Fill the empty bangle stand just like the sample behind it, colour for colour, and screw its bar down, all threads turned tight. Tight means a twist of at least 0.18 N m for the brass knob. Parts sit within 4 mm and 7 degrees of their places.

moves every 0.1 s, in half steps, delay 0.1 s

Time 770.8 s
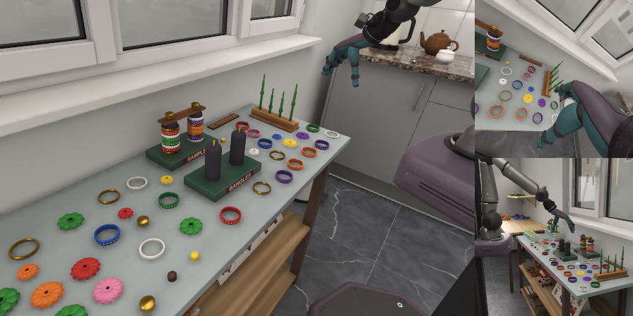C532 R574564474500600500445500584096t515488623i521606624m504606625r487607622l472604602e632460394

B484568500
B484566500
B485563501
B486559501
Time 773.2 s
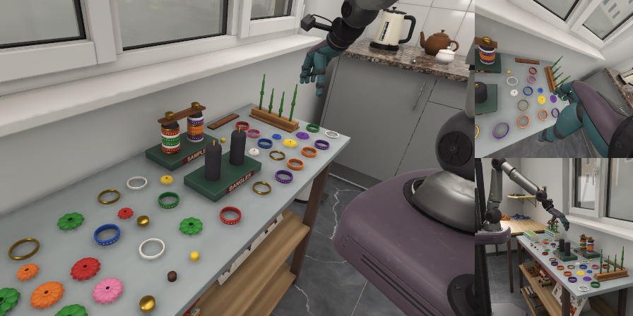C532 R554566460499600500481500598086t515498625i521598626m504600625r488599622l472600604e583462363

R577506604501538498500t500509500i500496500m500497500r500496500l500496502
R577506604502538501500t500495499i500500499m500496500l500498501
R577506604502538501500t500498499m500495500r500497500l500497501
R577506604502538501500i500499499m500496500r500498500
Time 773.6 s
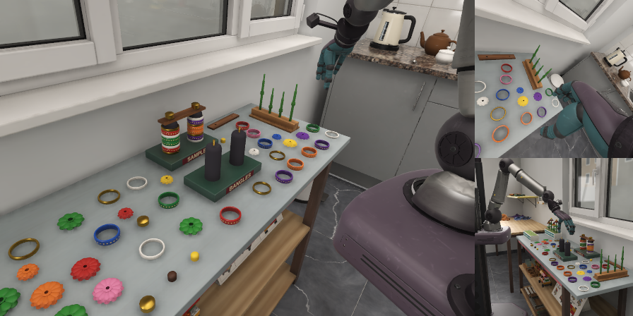C532 R567567478500600500504500600076t515504625i521595626m504596625r488595622l472596606e578466376

R577506604503538499500t500501499i500497499m500495500r500497500l501498501
R575506605501538498500r500497500l500498501
R575506605501538498500t500506500i500498500m500498500r500496500l500497502
R575506605501538498500t500517500i500492501m500495500l500497501
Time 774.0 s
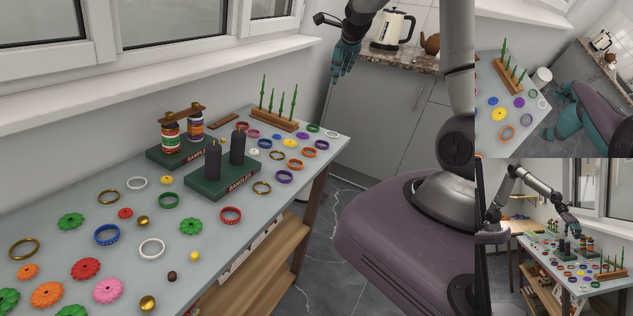C532 R580568496500600500526500596073t515503624i521592625m504591625r488591622l472593608e575473389

R575506603502538501500t500505500i500496500m500498500r500497500l500497501
R571506597502536501500t500511500i500492500m500495500
R567504590502534501500t500494500i500499500m500498500r500498500l500500499
R551504570503526499500m500499500
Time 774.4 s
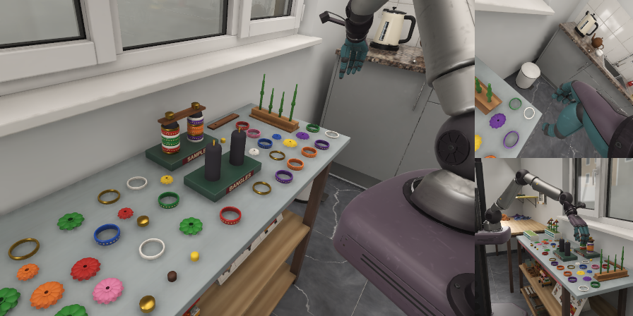C532 R593569514500600500547500588056t515514624i521585625m504587625r488588622l473588610e574485404

R535502547503518499500i500502500
R518500523l499502499
Rl499502499
hold
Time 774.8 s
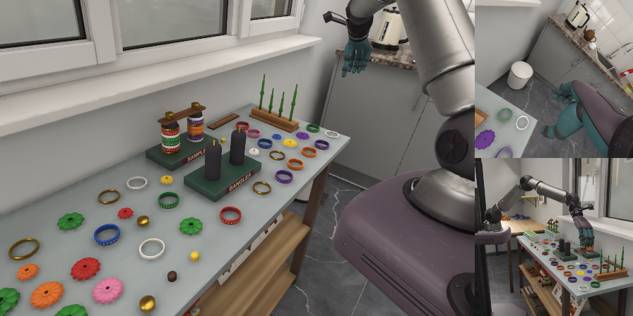C532 R599570523500600500556500583063t515508625i521586626m504586625r488587622l473585610e574494413

Rl500502499
hold
R501498498l500502499
R501500498
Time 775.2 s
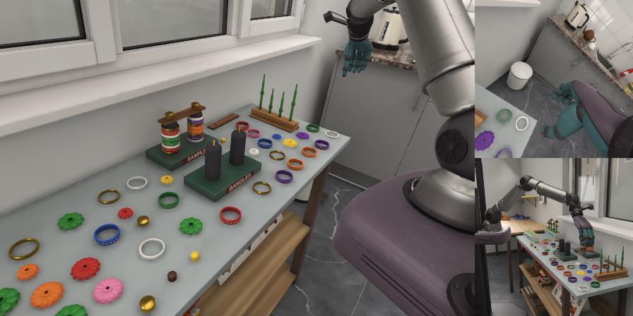C532 R599570523500600501556499583063t515508625i521586626m504586625r488587622l474583611e575494413

R501508498e504512501
R501520498l499504499e504524501
R501532498e504538501
R501544498e501548503
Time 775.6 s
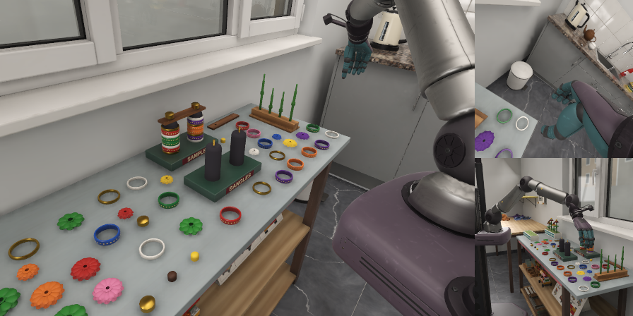C532 R599572523500600501556499583063t515508625i521586626m504586625r488587622l474583611e575496413

R499554497e499554502
R499566497e498560506
R499562497e499558504
R501556498e499556504
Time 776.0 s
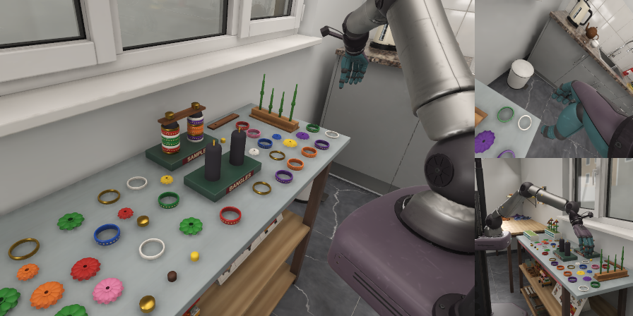C532 R599582523500600501556499583063t515508624i521586626m504586625r488587622l474584611e575504413

R501550496e499554502
R501550496e499556502
R501552498e499558502
R501552498e499558502
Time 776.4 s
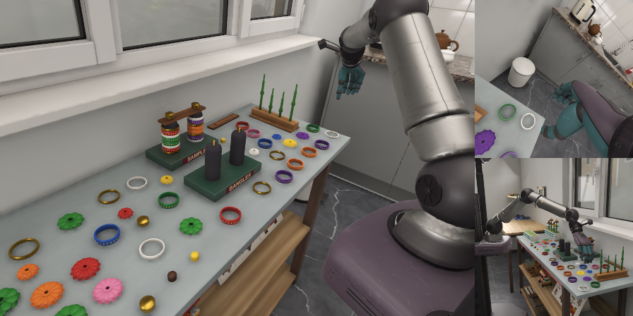C532 R599592523500600501556499583063t515508624i521586626m504586625r488587622l474584611e575514413

R501554498e501558503
R501554498e501556503
R501552498e499554502
R501548498e499552502
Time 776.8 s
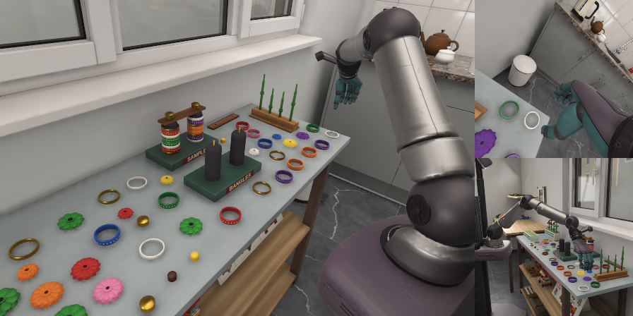C532 R599602523500600501556499583063t515508624i521586626m504586625r488587622l474584611e575523413

R499550497e499552502
R499548497e499552502
R501548498e499552502
R501546498e499552502
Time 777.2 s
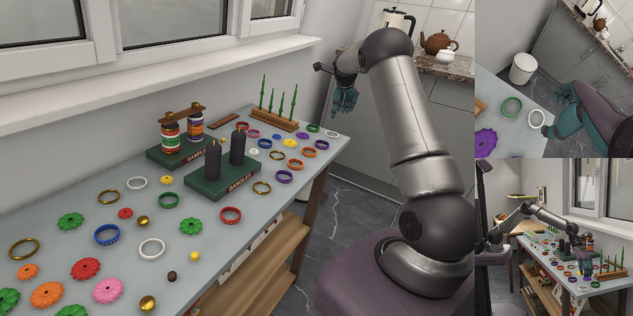C532 R599610523500600501556499583063t515508624i521586626m504586625r488587622l474584611e575532413

R501548498e499552502
R501548498e500552500
R501542498e500550500
R501532498e503546499
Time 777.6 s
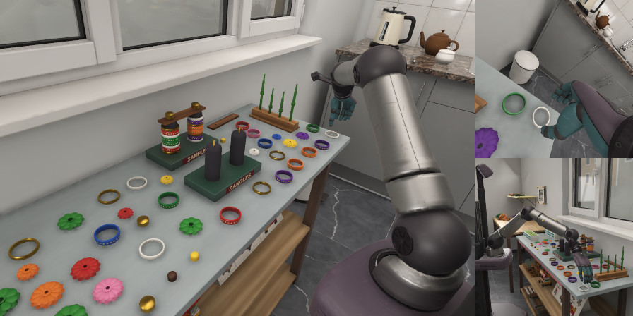C532 R599619523500600501556499583063t515508624i521586626m504586625r488587622l474584611e575541413

R501518498
hold
hold
hold
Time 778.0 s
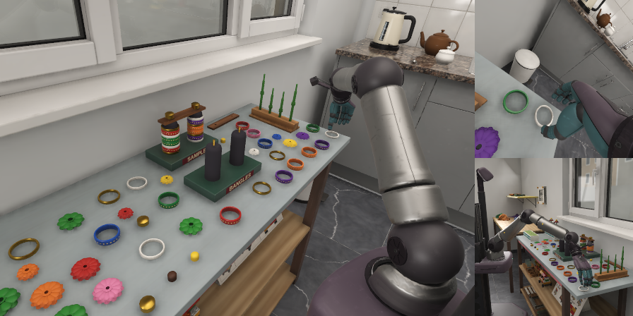C532 R599622523500600501556499583063t515508624i521586626m504586625r488587622l474584611e575546413

hold
hold
hold
R499508497
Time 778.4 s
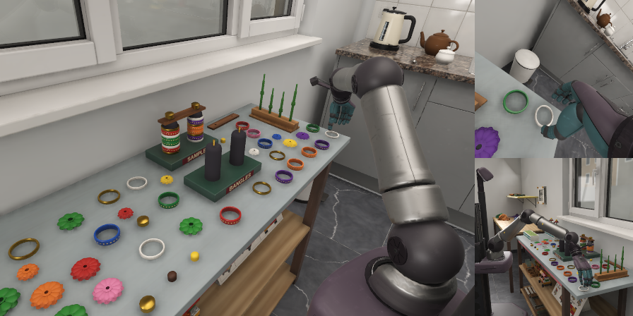C532 R599622523500600501556499583063t515508624i521586626m504586625r488587622l474584611e575546413

R499518497
R497538497
R497550495t500505500i500495500m500494500r500494500l499502499
R497548495i500490500m500490500r500489500l499495499
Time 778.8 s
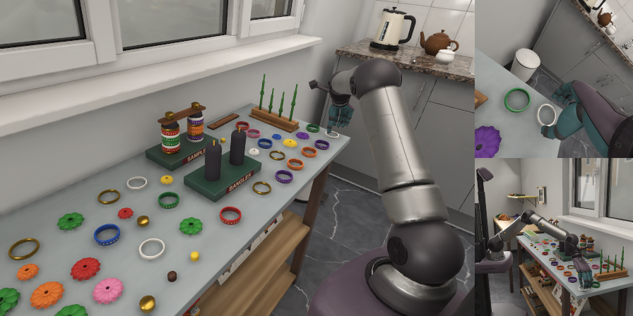C532 R599627523500600501556499583063t515508624i521586626m504586625r488587622l474584611e575547414

R499536497500502500500i500495500m500495500r500495500
R501520498t500504500i500495500m500495500r500495500l499496498
Rt500504500l499501499
R503510503l500500499
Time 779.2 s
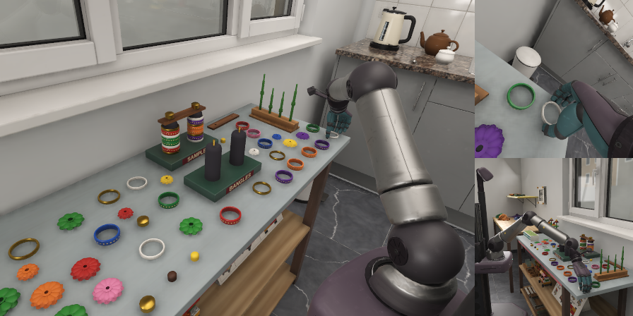C532 R598631522500600501557499582052t515512624i521579626m504579625r488579622l473578609e574549415

R506510506t500502500i500499500m500499500r500495500l500496500
R506510506t501504500i500498500
hold
Rt501507500m500499500r500498500l500498500
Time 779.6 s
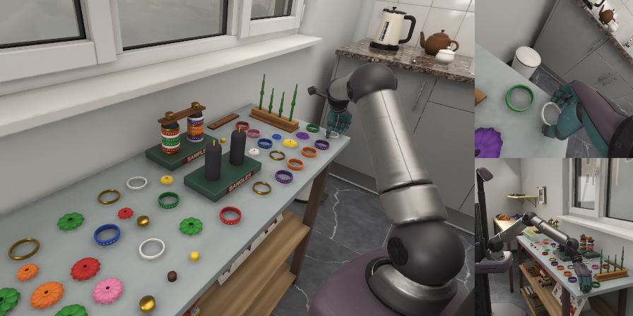C532 R599631523500600501557499582051t514510624i521575625m504577625r488574622l472575609e574550416

Ri500501500r500498500
hold
hold
R503506499
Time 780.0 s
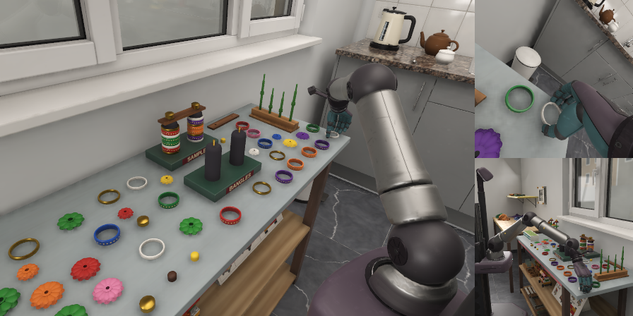C532 R599631524500600501557500582050t515510625i521575625m504577625r488572622l472574609e574551416

R503502499
hold
Ri500499500l500499500
hold
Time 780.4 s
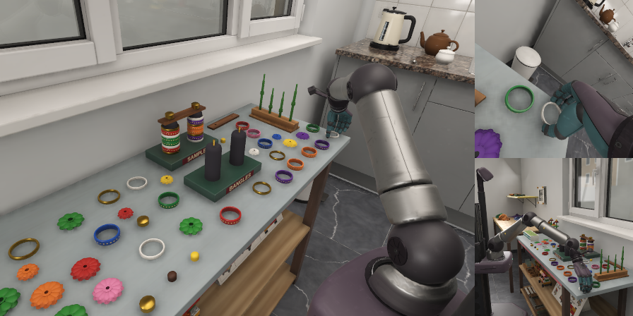C532 R599631524500600500557500582050t515511625i521575625m504577625r488571622l472574609e575551416

R501502496
hold
hold
R501488498500498500500t500506500i500498500m500498500r500499500
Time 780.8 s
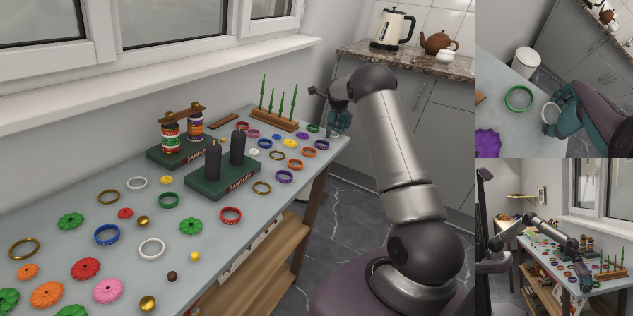C532 R599631524500600500557500582049t515512625i521575625m504577625r488571622l472573609e574550416

R499472496
R491442491500494500500
R477418480500490500500m500497499
R454416461500486500500t499505499
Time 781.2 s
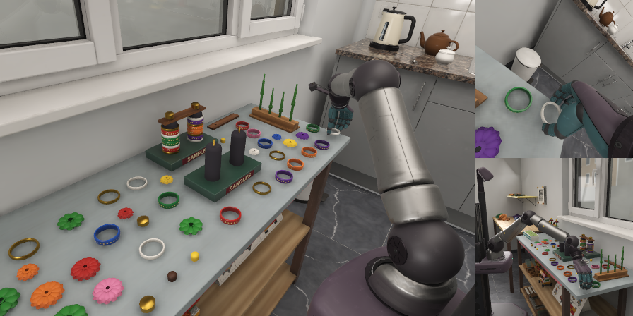C532 R598626523500600500555500583049t515513625i521575625m504577626r488571622l472573609e575548415

R432426444500484500500
R416442430500484500500
R408450423500482500500
R408454421500482500500
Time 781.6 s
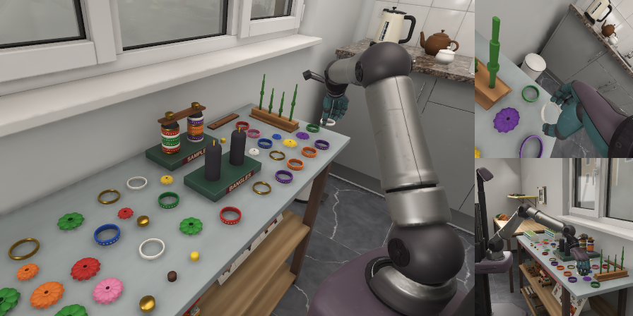C532 R587614514500600501547500588049t514512624i521575625m504577625r488571622l472573609e572538404

R408456423500482500500
R406456422500482500500
R406456422498482499500
R406456422498482499500
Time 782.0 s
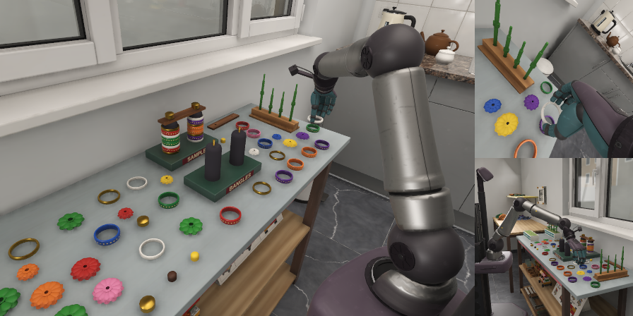C532 R570606501500600501537499593049t514512624i521575625m504577625r488571622l472573609e568528391

R408456423498482499500
R406458422499482502500
R406456422499482502500
R406456422499482502500
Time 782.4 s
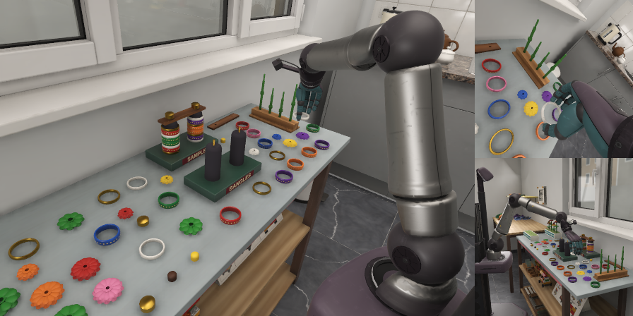C532 R554599487500600501527499596049t514512624i521575625m504577625r488571622l472573609e566521378

R408456421498482499500
R408460423500482500500
R406464420500482500500
R404470422500482500500
